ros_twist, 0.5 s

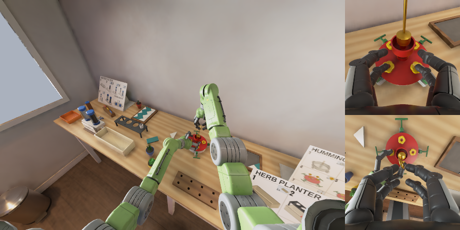R 634 -218 234, 0 0 -100, -19 -98 0, 11, tips 18 -14 146, 18 14 146, -18 14 147, -18 -14 146. L 632 -189 79, 47 -71 -53, -83 -56 0, 60, tips 18 38 147, 18 -38 147, -18 -39 147, -18 37 147. Base. Camera 115 -4 775, 76 -4 -64, -5 -100 0

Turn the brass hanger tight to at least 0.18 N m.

right_twist: {linear: {x: -0.003, y: -0.007, z: 0.000}, angular: {x: 0.00, y: -0.01, z: 0.44}}
right_gripper: {position: 0.012}
right_thumb: {thumb_x: 0.000, thumb_y: 0.000, thumb_z: 0.000}
right_index: {index_x: 0.000, index_y: 0.000, index_z: 0.000}
right_middle: {middle_x: 0.000, middle_y: 0.000, middle_z: 0.000}
right_ring: {ring_x: 0.000, ring_y: 0.000, ring_z: 0.000}
left_twist: {linear: {x: 0.000, y: 0.000, z: 0.000}, angular: {x: 0.00, y: 0.00, z: 0.00}}
left_gripper: {position: 0.060}
left_thumb: {thumb_x: 0.000, thumb_y: 0.000, thumb_z: 0.000}
left_index: {index_x: 0.000, index_y: 0.000, index_z: 0.000}
left_middle: {middle_x: 0.000, middle_y: 0.000, middle_z: 0.000}
left_ring: {ring_x: 0.000, ring_y: 0.000, ring_z: 0.000}
cmd_vel: {linear: {x: 0.000, y: 0.000}, angular: {z: 0.000}}
